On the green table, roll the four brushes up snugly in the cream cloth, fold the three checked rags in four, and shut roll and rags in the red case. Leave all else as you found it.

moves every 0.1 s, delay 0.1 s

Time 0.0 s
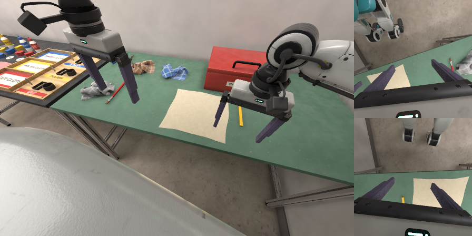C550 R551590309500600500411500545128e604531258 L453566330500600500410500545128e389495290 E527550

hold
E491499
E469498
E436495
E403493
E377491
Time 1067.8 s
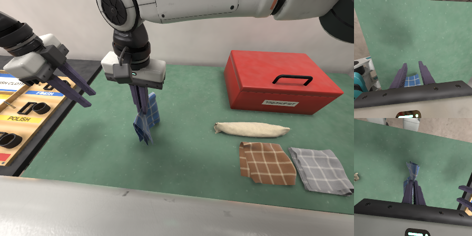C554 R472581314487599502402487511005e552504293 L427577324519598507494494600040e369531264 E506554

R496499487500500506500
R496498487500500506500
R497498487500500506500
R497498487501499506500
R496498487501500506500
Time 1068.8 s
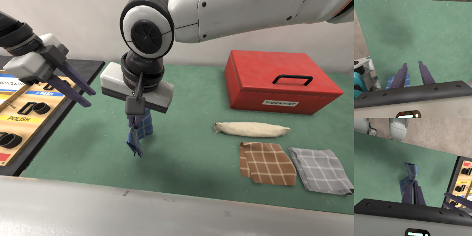C554 R469579300465593504407464511005e566503292 L427577324519598507494494600040e369531264 E506554

hold
hold
R500500499
hold
hold
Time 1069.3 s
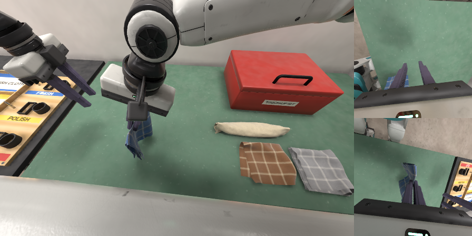C554 R468579298463593504408463511005e567502292 L427577324519598507494494600040e369531264 E506554

hold
hold
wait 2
R505502499500500503500
R510504497501500506500
R512504497501500507500
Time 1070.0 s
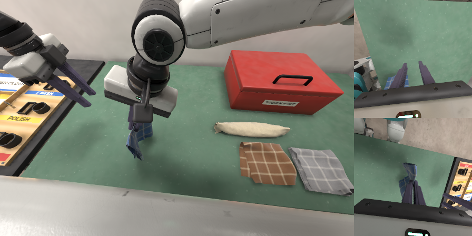C554 R470579298460592504409460511005e569502292 L427577324519598507494494600040e369531264 E506554

R512504497501499507500
R514505498500499505500
R516505498500500503500
R517505498500500502500
R517506497500500502500
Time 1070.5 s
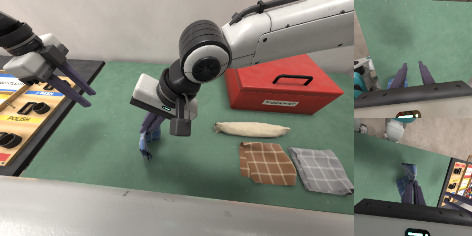C554 R477582296451587505413451510005e582506290 L427577324519598507494494600040e369531263 E506554

R517506498500500503500
R518505497500500503500e522504492
R518505497500500503500
R517505498500500502500
R517505498500500502500
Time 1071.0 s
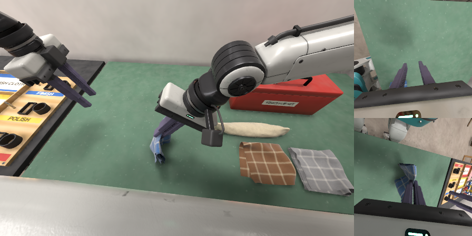C554 R487585295446584505416446510005e595510287 L427577324519598507494494600040e369531264 E506554

R517505498501500502500
R517506497500500503500
R517505498500500503500
R518505498500500503500
R518505497500500502500
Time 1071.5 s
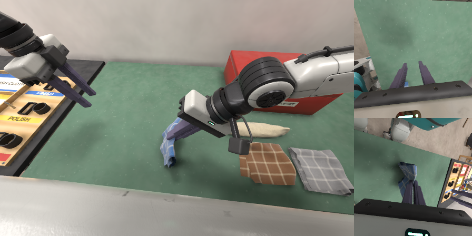C554 R496588294442581506419442509005e607515281 L427577324519598507494494600040e369531263 E506554

R517505498500500502500
R517505498501500503500
R517507498500500503500e519509482
R516509498500500502500
R515510499500500502500
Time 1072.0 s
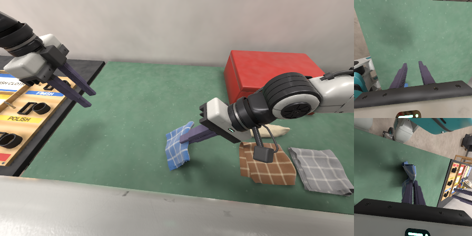C554 R506591293438578506422437509005e618521272 L427577324519598507494494600040e369531263 E506554

R516510498500500502500
R516510498500500503500
R516510498501500503500
R516510498501500502500
R515510498500500502500
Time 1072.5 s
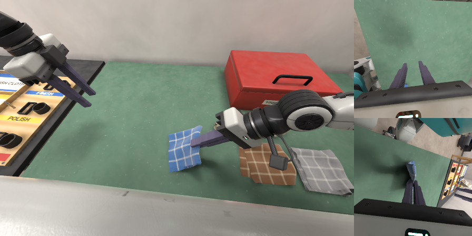C554 R515596292434575507426433508005e626527261 L427577324519598507494494600040e369531263 E506554

R515510499500500502500
R516510499500500502500
R516510498500500503500
R516510498500500503500
R514509499
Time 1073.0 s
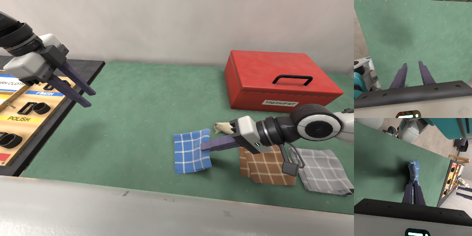C554 R523602291430571507429430508005e632533250 L427577324519598507494494600040e369531264 E506554

R513507499500500501500
R512507498500500501500
R511507498501500501500
R511508499500500501500
R512507499500500501500
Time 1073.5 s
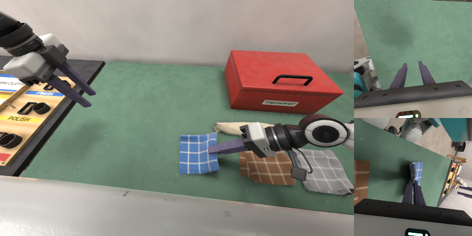C554 R530606290428569508431428507005e635536242 L427577324519598507494494600040e369531264 E506554

R512507499500500501500
R511507499500500501500
R511508499500500501500
R511507499500500501500
R507504499500500501500
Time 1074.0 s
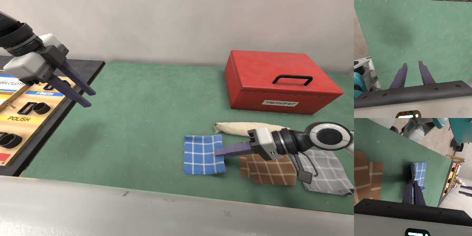C554 R536610289427568508433426507005e636537236 L427577324519598507494494600040e369531263 E506554

hold
hold
hold
R500500500500500500505 L502498500
R500499500500500500515 L503497500
R500499501 L504496500
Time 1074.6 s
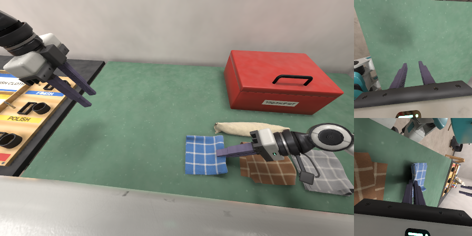C554 R537611289426567508433426507005e637538235 L427577324519598507494494600040e369531264 E506554

R499499501500500500524 L504496499
L504496499499500501500
R500498500 L504496500
R504495500 L504496500500500500500
R508493499500501499500 L504496500
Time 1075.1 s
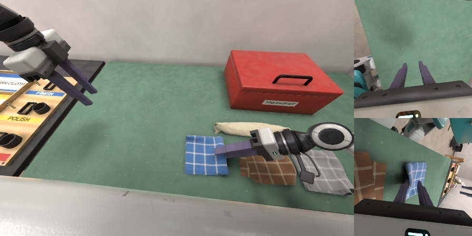C554 R537610289426567508433426507030e637538235 L430575324518598506494495600040e370530266 E506554

R510491499500500498500 L504496500
R510491499500500498500 L504497500
R510491499500500498500 L504497499
R510491498 L504496499
R510491498499500499500 L504496499
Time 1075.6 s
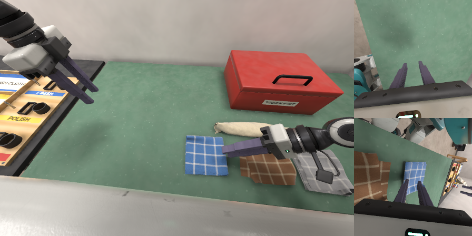C554 R543605289429569509431428508030e637536229 L432573324518598506494495600040e371530268 E506554

R509491499499500498504 L504497500
R506487502501498494500 L504497500
R504483504502496490506 L504496500
R504481505502495488500 L503496500
R504480506502495488500 L504496499
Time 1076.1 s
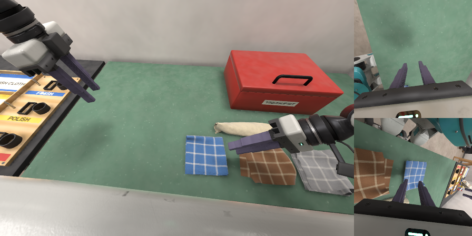C554 R547598290436577507423436504036e638535227 L434571324518598506494495600040e372529269 E506554

R504480506502495488500e497487520 L508495499
R504481505501495488504e496485522 L512493500501499500500
R504481505501495489500e495484521 L514492500502498499500
R504480506502495489500 L514493500502498499500
R501480508505493490500 L514492500502499499500
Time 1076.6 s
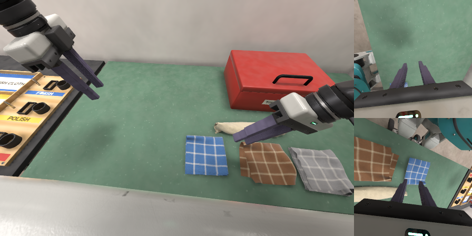C554 R549586293455589505411455494040e636528238 L439567324518598508492493599040e373527272 E506554

R499481510507491491500 L514492500502499499500
R498481511508490492500 L514493499502499499500
R498481511508490493503 L514493499502499499503
R498482511508490493500 L514492500
R498481512508491492500 L514492500501499499500
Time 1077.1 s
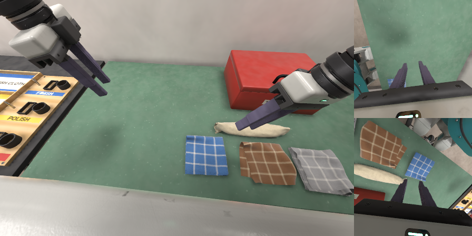C554 R549576298468594511408472474042e632520248 L447563323519597512490489599040e376526276 E506554

R498481512508491492500 L514493500502499499500
R498481512508490492500 L514493499502499499500
R498481512509490492500 L514492499502499499500
R498481511509490492500 L514492500502499499500e505492505
R498480511508490492500 L514493500502499499500
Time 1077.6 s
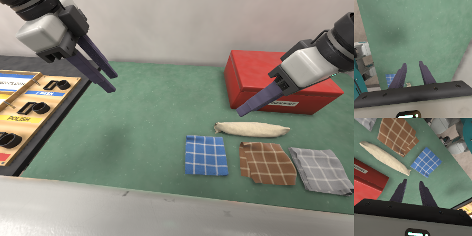C554 R548565305480596521412492454043e627512255 L455559323521597516488486598043e379523280 E506554

R498480512508490492503 L514493500501498499500
R498481512508490492500 L514492500501498498500
R498482512508491493500e491486504 L512492500502499499500
R498488507505495496500 L507496499
R499496502
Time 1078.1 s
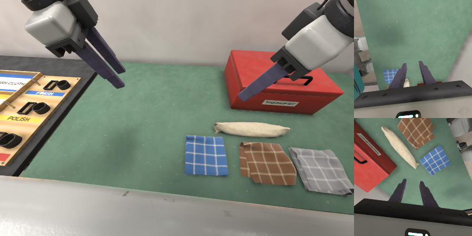C554 R547555311489594533422512439046e622505259 L462555323522596520485483597043e383520284 E506554

L501500500
hold
L500500500
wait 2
B497500500
B487500500
B472500500
